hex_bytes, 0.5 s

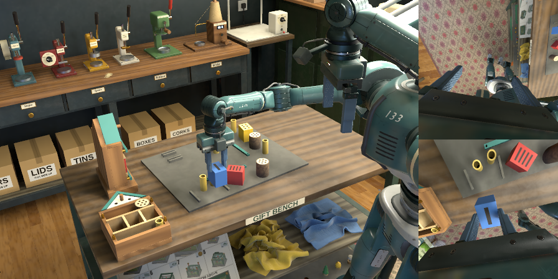R -15 767 1240, 0 100 0, 90 0 43, 42. L 238 399 826, 0 100 0, -6 0 100, 110. Base. Camera 935, -2 48 88, 100 5 0

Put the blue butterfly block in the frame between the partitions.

7946DE8048067F579AB52800800800800800800000800800800
